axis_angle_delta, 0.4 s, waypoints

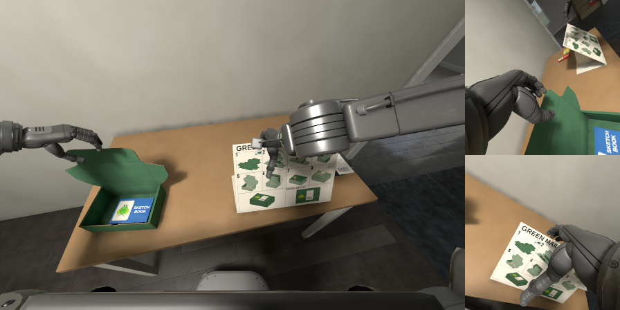R 402 -87 344, 1 14 -99, 100 -3 0, 81, tips 13 -25 94, 17 103 95, 4 104 96, -11 104 93, -24 99 77. L 416 393 343, 17 -20 -97, -62 74 -26, 36, tips 13 -15 104, 18 -63 105, 4 -63 105, -11 -64 102, -23 -66 92. Base. Head 0 49. Camera 131 1 661, 66 0 -75, 0 -100 0

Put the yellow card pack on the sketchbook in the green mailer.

right position: 0.0 0.1 0.0; thumb: 0.0 0.0 0.0; index: 0.0 0.0 0.0; ring: 0.0 0.0 0.0; little: 0.0 0.0 -0.1
left position: 0.0 0.0 0.0; rotation: 0.66 0.73 0.19 0.2; gripper: 3.6; thumb: 0.0 0.0 0.0; index: -0.1 0.0 0.0; ring: 0.0 0.1 0.0; little: 0.0 0.0 0.0
base: 4.8 -11.3 4.3
head: -0.8 0.0
